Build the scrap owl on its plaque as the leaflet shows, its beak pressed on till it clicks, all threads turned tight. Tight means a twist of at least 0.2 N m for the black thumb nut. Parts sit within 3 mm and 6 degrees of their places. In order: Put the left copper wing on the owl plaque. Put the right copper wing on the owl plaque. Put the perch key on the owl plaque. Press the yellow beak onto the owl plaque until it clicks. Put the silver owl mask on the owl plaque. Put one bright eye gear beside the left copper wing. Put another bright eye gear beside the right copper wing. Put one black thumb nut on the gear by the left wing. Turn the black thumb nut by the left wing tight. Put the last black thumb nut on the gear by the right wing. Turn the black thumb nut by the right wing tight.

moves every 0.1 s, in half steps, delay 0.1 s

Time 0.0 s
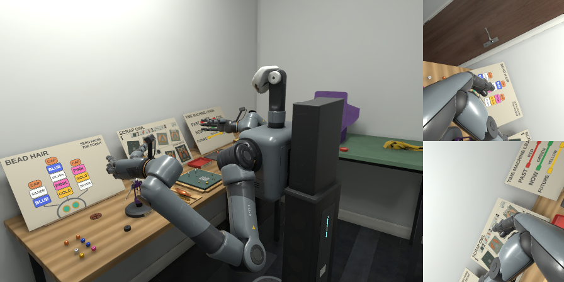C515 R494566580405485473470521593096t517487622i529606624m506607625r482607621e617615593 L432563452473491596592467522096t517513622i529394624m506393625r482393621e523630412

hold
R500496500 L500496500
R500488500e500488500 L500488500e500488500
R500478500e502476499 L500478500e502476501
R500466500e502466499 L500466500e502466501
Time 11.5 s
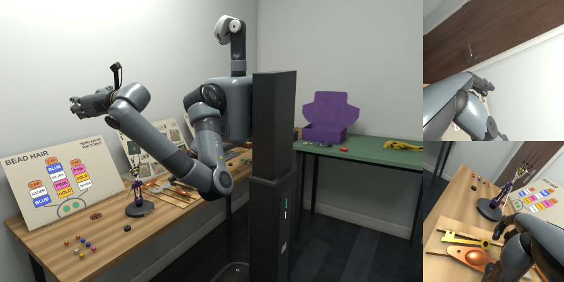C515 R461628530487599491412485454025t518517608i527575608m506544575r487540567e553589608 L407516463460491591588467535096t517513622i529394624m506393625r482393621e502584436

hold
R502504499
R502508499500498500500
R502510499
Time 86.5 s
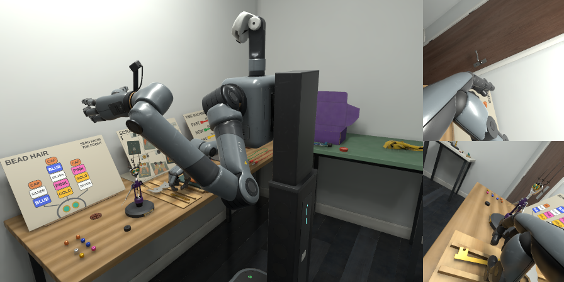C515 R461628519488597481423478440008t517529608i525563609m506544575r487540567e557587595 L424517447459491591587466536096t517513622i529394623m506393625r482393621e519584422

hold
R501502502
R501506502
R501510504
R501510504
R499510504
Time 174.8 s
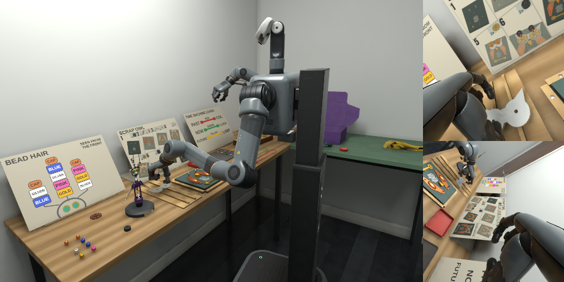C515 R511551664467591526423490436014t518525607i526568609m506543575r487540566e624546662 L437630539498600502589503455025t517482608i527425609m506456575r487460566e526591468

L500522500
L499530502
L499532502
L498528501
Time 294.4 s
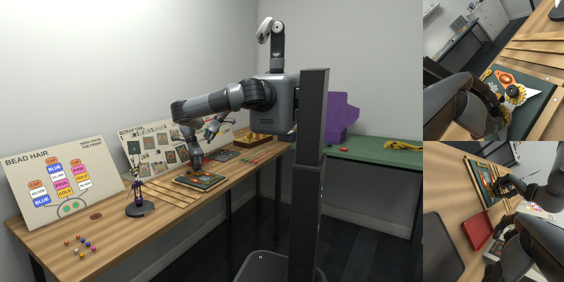C515 R495611647461590519459502409028t517515608i527577609m506544574r487540567e596519671 L476628579501600501458500591017t517471623i525437625m506437624r486457556e471542524

L503502503499524502500t501501500i500499500m500499500r500501501
Lt501501500i500498500m500499500
L501502502t500502500i500498500m500498500
Lt500503500i500498500m500497500
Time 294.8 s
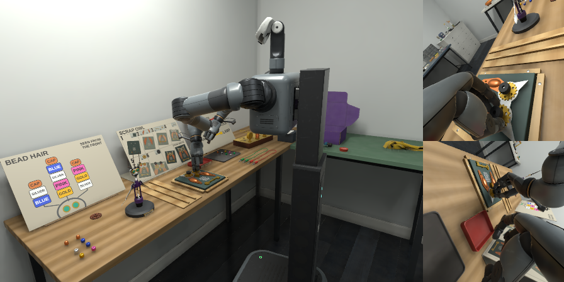C515 R495611647461590519459502409028t517515608i527577609m506544574r487540567e596519671 L477628579500600500485500599021t517472623i525435625m506436625r487458557e471540527

Lt500506500i501492500m500493500r500501502
Lt500505500i501492499r500501505
Li501495499r500501505
Li500499499r500501506
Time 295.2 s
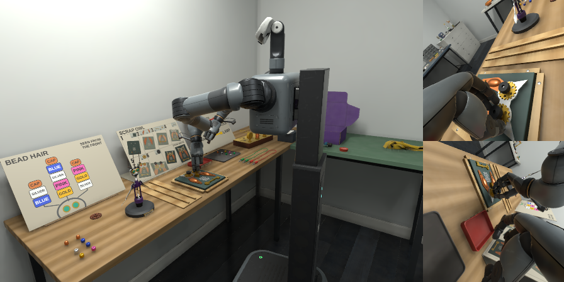C515 R495611647461590519459502409028t517515608i527577609m506544574r487540567e597519671 L477628580500600500485500599031t517477623i526429625m506430625r487459559e472540527

L500500500500490500500i500501500r500500505
L498498499500452500500i500501500r500500504
L496498499500412500500
L498500499502396499500e492514461
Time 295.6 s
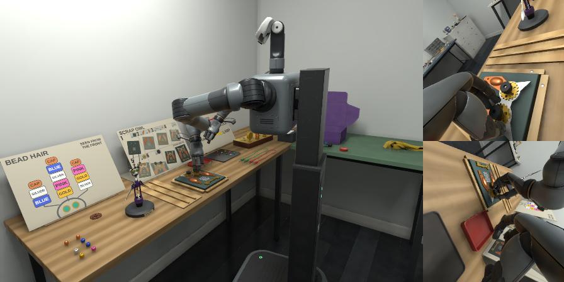C515 R495611647461590519459502409028t517515608i527577609m506544574r487540567e597519671 L477628580500600500470500595034t517478623i526428625m506428625r487460566e471541526

L498500499502394499500
L497500497502394499500e487506437
L501500496501394498500
L501498498501394498500e491498415
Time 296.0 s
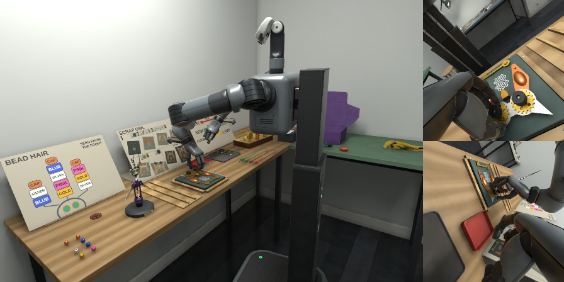C515 R495611647461590519459502409028t517515608i527577609m506544574r487540567e597519671 L476628579499600500410500544034t517478623i526428625m506428625r487460566e469543516

L501498498502394499500
L501500498502394499500
L503500497504396499500e506482404
L501500498504400499500
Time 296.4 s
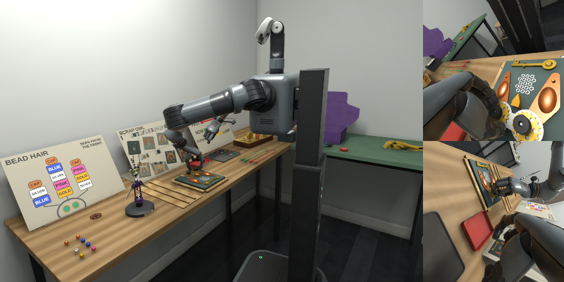C515 R495611647461590519459502409028t517515608i527577609m506544574r487540567e597520671 L476628579500600499406499466034t517478623i526428625m506428625r487460566e468543497

L501500498502406499500
L504500499502416499500
L506500500504426501500e517498447
L508500500504432501500e528534448
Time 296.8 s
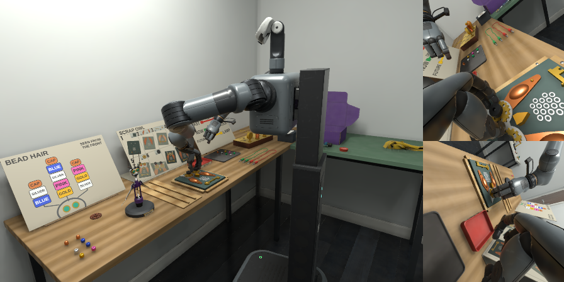C515 R495611647461590519459502409028t517515608i527577609m506544574r487540567e597519671 L475628578500600499451499413033t517478623i526428625m506428625r487460566e470538481

L508500500502430499500e540562444
L507498502502426499500
L505498503502424501500
L503498503503414503500
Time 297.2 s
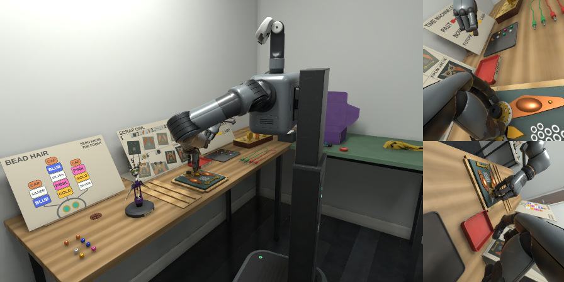C515 R495611646461590519459502409028t517515608i527577609m506544574r487540567e597519671 L476628578501600499504499400034t517478623i526428625m506428625r487460566e478549471

L503498503503400503500
L501498504502394501500e560602526
L501496504502394501500
L501496504501394502500e550588575
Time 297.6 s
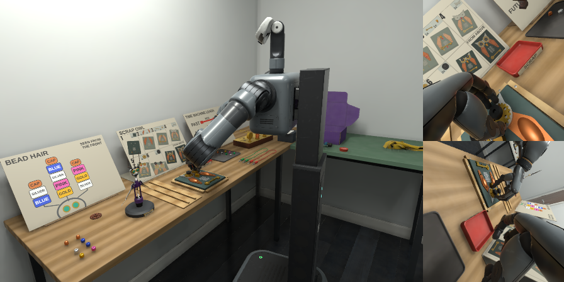C515 R495611647461590519459502409028t517515608i527577609m506544574r487540567e597519671 L477628578501600500569499427034t517478623i526428625m506428625r487460566e491570470

L501498504499392502500t500498500i500502500m500503500
L501498504499392502500t500493500i499507500m500508500e550568604
L503498503498398501500t500489500i499511500m500512500
L503496503499434502500t499489500i499511500m500506500
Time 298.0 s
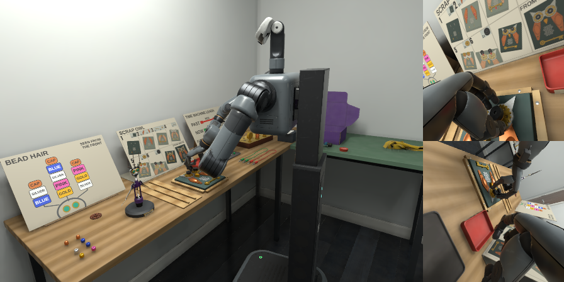C515 R495611647461590519459502409028t517515608i527577609m506544574r487540567e597519671 L477628579501600501600499501029t517476623i526430625m506431625r487460566e502587488

Lt500502500i500505500m500506500
Lt501498499i500501499m500504498
L502500499500500500500t502493498i500503498m500506497r500500498
L502500501500506500500t502487497i500505498m500506497r500500497
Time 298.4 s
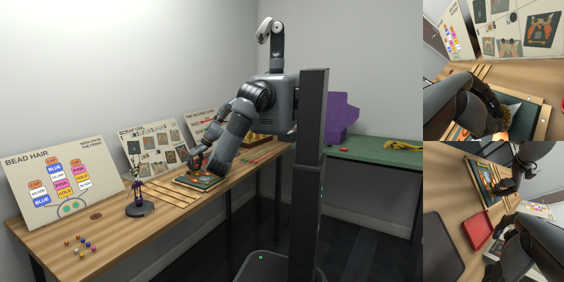C515 R495611647461590519459502409028t517515608i527577609m506544574r487540567e597519671 L477628579499600500596501529020t517473624i525436625m506437626r487460566e507591497

L502500501500544500500m500506497
L502500501498590499500t501487496i499507498m500508497r500500497e449456415
L502500499498612499500t501488497r500500497
L502500499500616500500e445420402
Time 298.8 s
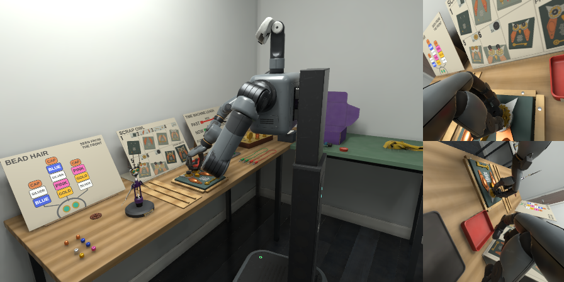C515 R495611647461590519459502409028t517515608i527577609m506544574r487540567e596519671 L477628579500600499600500495017t517470623i525436625m506437625r487459563e501587488

L502500499500614500500r500500497
L502502499499614498500
L502502499499616498500e438392462
L501502498501614498500r500499498
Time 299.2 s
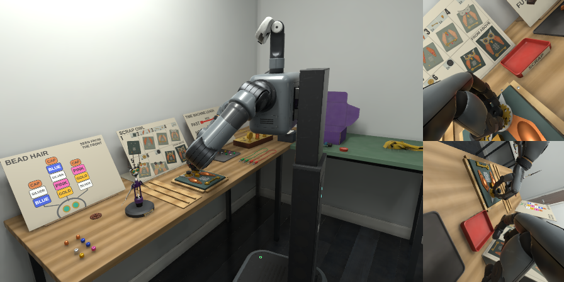C515 R495611647461590519459502409028t517515608i527577609m506544574r487540567e596519671 L477628579499600498560499420017t517471623i525436624m506437625r487459560e489568470

L499502498501596498500
L499502498499576498500
L499502498499568498500r500499498
L498504499498566499500
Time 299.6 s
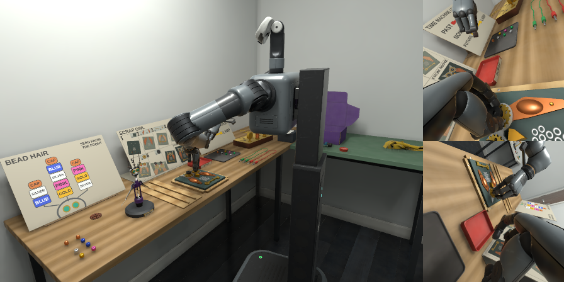C515 R495611647461590519459502409028t517515608i527577609m506544574r487540567e596519671 L477628579499600500490500400017t517471623i525436624m506437625r487458558e476545473

L496504499498568501500
L496502499498570501500e489514541
L498502501498576499500
L496502501498594499500
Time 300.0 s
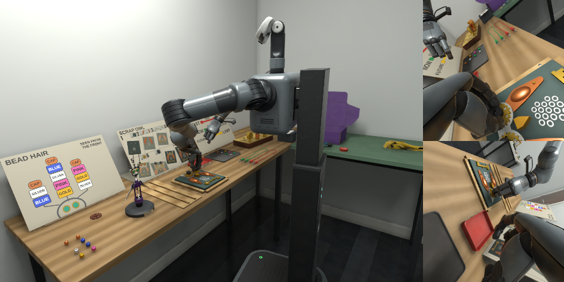C515 R496611647461590519459502409028t517515608i527577609m506544574r487540567e597519671 L476628579499600500442499418017t518471623i525436624m506438625r486458556e470538483

L496502501498610501500
L497502503498614501500t498489496r500499500
L497502503496616501500
L497502503496616501500e505504605
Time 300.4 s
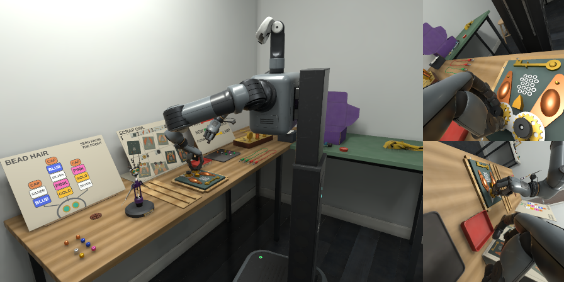C515 R495611647461590519459502409028t517515608i527577609m506544574r487540567e596519671 L476628579499600501402500482017t518470623i525436624m506438625r486458556e469544500

L497502503496616501500e507488600
L499502504496616501500
L499500504499616502500e513486569
L499500504499616502500
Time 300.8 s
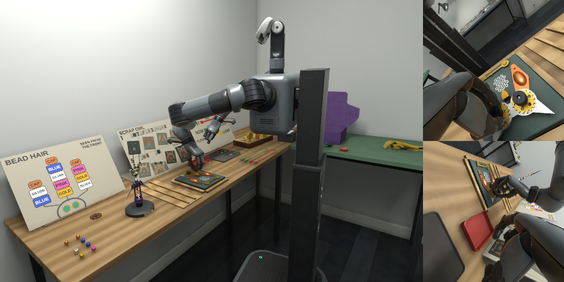C515 R495611647461590519459502409028t517515608i527577609m506544574r487540567e596519671 L477628579501600501423500564017t517470623i525436624m506437625r486457556e470543520

L501502504499602502500t500493498i500505499m500505498
L501500504499562502500t500498500i500501500m500501500
L501500504499524502500t500501500i500499500m500499500
Lt500501500i500498500m500499500
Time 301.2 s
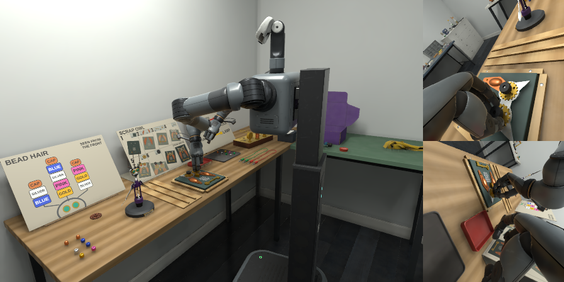C515 R495611647461590519459502409028t517515608i527577609m506544574r487540567e596519671 L477628579501600500483500599018t517471623i525436625m506437625r486457556e472540527

Lt500502500i500498500m500498500
Lt500503500i500498500m500498500
Lt500505500i500495500m500493500r500501502
Li500495499m500492499r500501505
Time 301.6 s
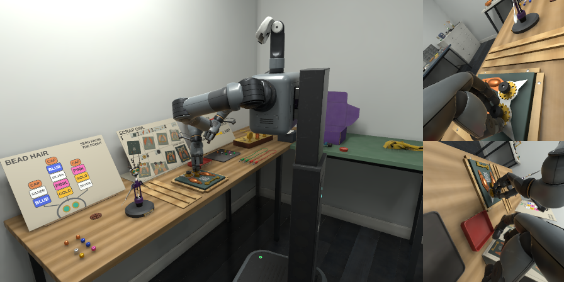C515 R495611647461590519459502409028t517515608i527577609m506544574r487540567e596519671 L477628580500600500485500599023t517473623i525433625m506434625r486457556e472540527

Lm500494499r500501505
L499500498500486500500t500502501i500499500m500499500r500501505
L497500497500446500500r500501505e497504489
L497500497501410502500r500501504
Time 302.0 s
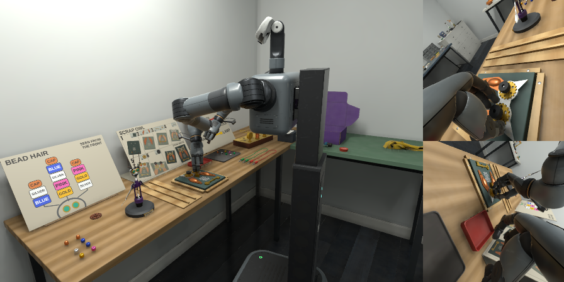C515 R495611647461590519459502409028t517515608i527577609m506544574r487540567e596519671 L477628580500600500481500598033t517477623i526428624m506427624r487458561e472541527

L497500497500396500500r500501504
L497500497502394499500e489508449
L497500497502394499500
L499500496502394499500
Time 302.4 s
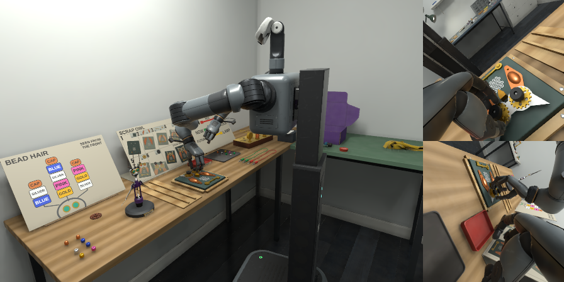C515 R495611647461590519459502409028t517515608i527577609m506544574r487540567e597519671 L476628579499600500420500560033t517478624i526428625m506428625r487460566e470543519

L501500496501394498500e491496415
L501498498502394499500
L499500498502394499500
L501500496504396499500e506484408
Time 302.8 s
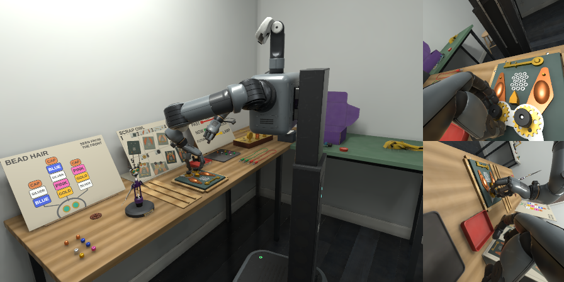C515 R495611647461590519459502409028t517515608i527577609m506544574r487540567e597519671 L476628579499600499401499483033t517478624i526428625m506428625r487460567e468542502

L501500496504398499500
L503500497502402499500
L504500499502416499500
L504500501504428501500e519506446
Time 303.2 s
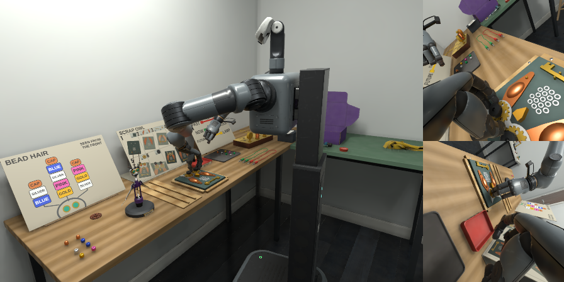C515 R495611647461590519459502409028t517515608i527577609m506544574r487540567e596519671 L475628578500600498441499419032t517477624i526428625m506428625r487460567e470538484

L509500502504432501500e534548440
L509498502502428499500e550582437
L504498499502424499500e558592449
L502498501502418501500
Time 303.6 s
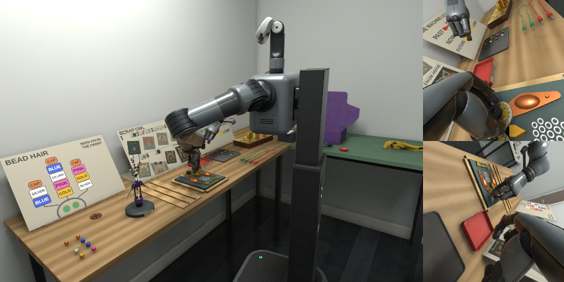C515 R495611647461590519459502409028t517515608i527577609m506544574r487540567e597519671 L476628578501600499492499400033t517478624i526428625m506428625r487460567e476547472

L501498502501408504500
L501498502501398504500
L501498504503392503500e562600533
L501498504502392501500
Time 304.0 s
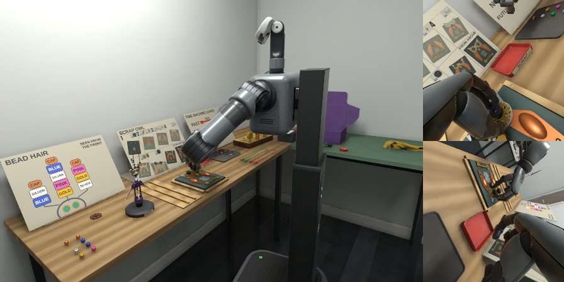C515 R495611647461590519459502409028t517515608i527577609m506544574r487540567e596519671 L477628578501600499558499418033t517478624i526428625m506428625r487460567e490568469

L501498504501394502500
L501498504499394502500t500495500i500504500m500505500e550574596
L501498504499392502500t500489500i499509500m500510500
L501498504498406501500t500488500i499512500m500512500
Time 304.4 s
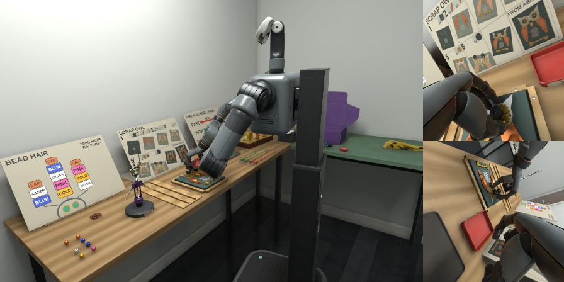C515 R495611647461590519459502409028t517515608i527577609m506544574r487540567e596519671 L477628579501600501599499486031t517477624i526429625m506429625r487460567e502586484

L502498501498448501500t500494498i500502499m500503498r500500499
L502498499499484502500t502484494i500504498m500505496r500500497
Lt504472488i499510495m500511493
Lt505469486i499514495m500514493r500500497
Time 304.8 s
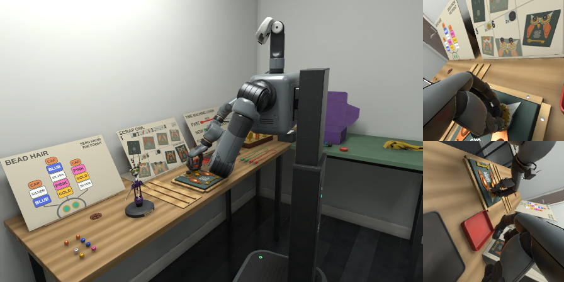C515 R495611647461590519459502409028t517515608i527577609m506544574r487540567e597519671 L477628579500600500596500529019t516470623i525435624m506435624r487460566e509592497

L498494499500514500500t504469487i499516495m500515494r500500497e485492486
L496494499498558501500r500500497
L496492499499596502500m500515494r500500497e445450408
L498494499501612502500r500500497e440432397
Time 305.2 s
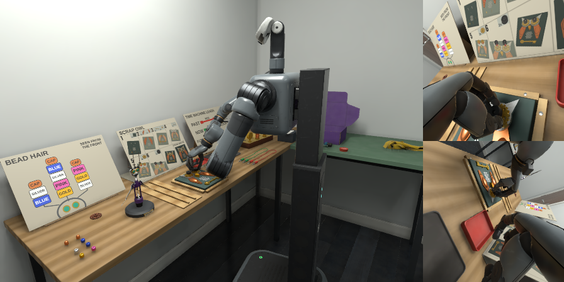C515 R495611647461590519459502409028t517515608i527577609m506544574r487540567e597519671 L477629579500600500599500510016t516469623i525436624m506436624r487460562e506590492

L498494499500616500500
L498494499500616500500r500499497
L498496499501614502500e440398441
L498496499501612502500
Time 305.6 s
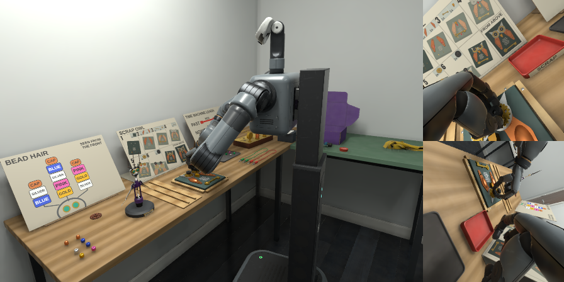C515 R495611646461590519459502409028t517515608i527577609m506544574r487540567e597519671 L477628578500600499573499432016t517469623i525436624m506437624r487459559e493574472

L498496499500606500500r500499499
L496496499499592498500
L496496499501578498500
L496498499500572500500
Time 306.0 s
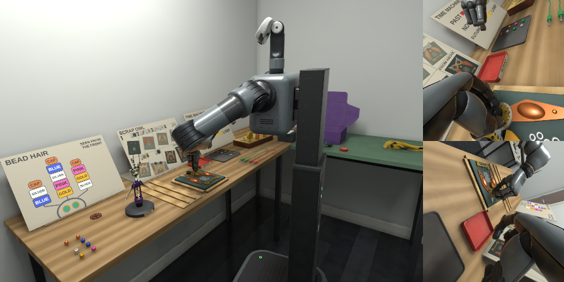C515 R495611647461590519459502409028t517515608i527577609m506544574r487540567e597519671 L476628578500600499504499400016t517469623i525436624m506437624r487458557e479551470

L493498498501570502500
L494498500500570500500
L494496502498572501500e488512543
L496496501500570500500
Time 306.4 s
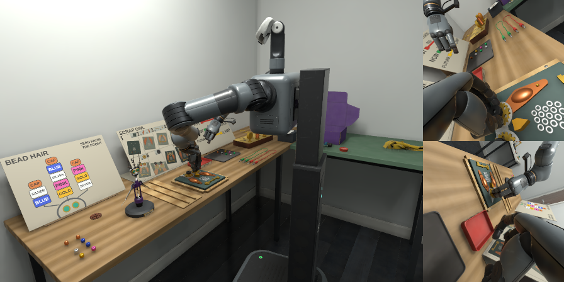C515 R496611647461590519459502409028t517515608i527577609m506544574r487540567e597519671 L476628578500600500452500412016t517468623i525435624m506436624r487458557e471539480

L496496501500564500500
L496496501500560500500
L496496501500560500500
L496496501498560501500i499517494r500499499
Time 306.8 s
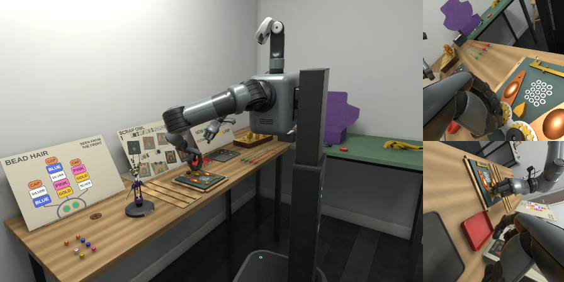C515 R495611647461590519459502409028t517515608i527577609m506544574r487540567e597519671 L476628579500600500416501445016t518468623i525435624m506436624r487458557e470544489

L496496501499560502500
L498496501501560502500
L498496501500560500500
L498496501498560501500
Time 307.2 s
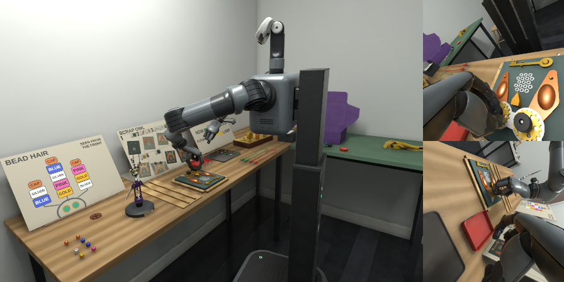C515 R495611647461590519459502409028t517515608i527577609m506544574r487540567e597519671 L476628579501600501401501487016t519467623i525434625m506436624r486457556e469546501

L498496501499560502500t500471487i499519493e501492552
L498496501501560502500
L498496499500558500500e502488548
L498496499498548501500
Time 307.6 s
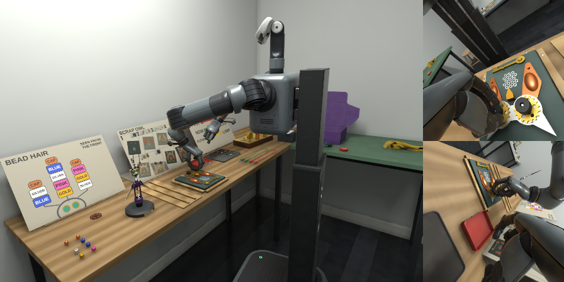C515 R495611647461590519459502409028t517515608i527577609m506544574r487540567e597519671 L476628580501600500405501531016t520467623i525433625m506437624r486457556e470546512

L498496499499532502500t498472487
L499500498502486499500
hold
hold
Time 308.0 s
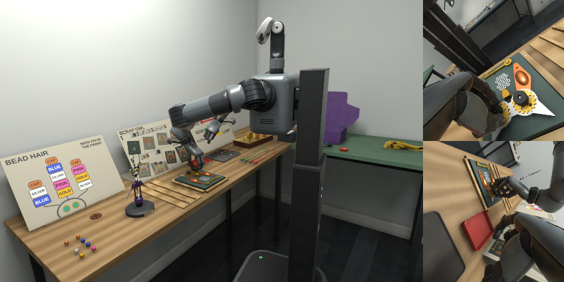C515 R495611647461590519459502409028t517515608i527577609m506544574r487540567e597519671 L476628580501600500411501546015t520467623i525433624m506437624r486457556e470546515

hold
hold
Lt498484494i499510497m500508496
Lt500498500i500501500m500501500
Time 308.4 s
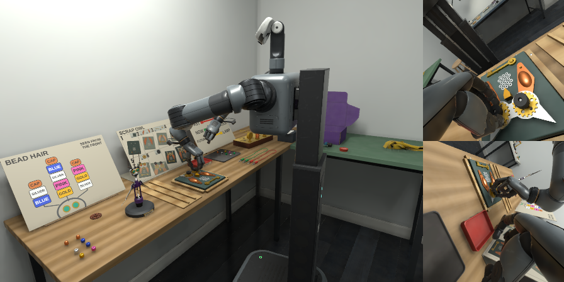C515 R495611647461590519459502409028t517515608i527577609m506544574r487540567e596519671 L476628580502600501409501542016t519468623i525434624m506437624r486457556e470546515

Lt500501500i500499500m500499500
Lt500501500i500499500m500499500
Lt499502500i500498500m500498500
Lt500502500i500498500m500498500
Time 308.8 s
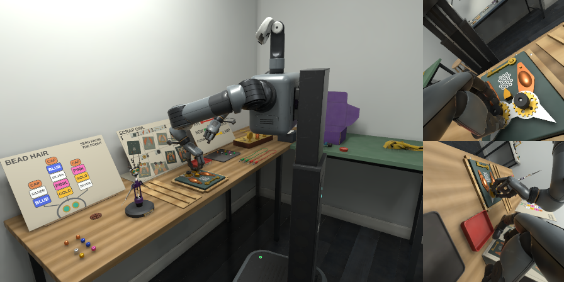C515 R495611647461590519459502409028t517515608i527577609m506544574r487540567e597519671 L476628580501600501409501542020t519470623i525432625m506435625r486457556e470546515

Lt499508500i501494500m500494500r500501503
Lt498507500m500493500r500503506
Li500497500r500502507
Li500501500m500498500r500502507
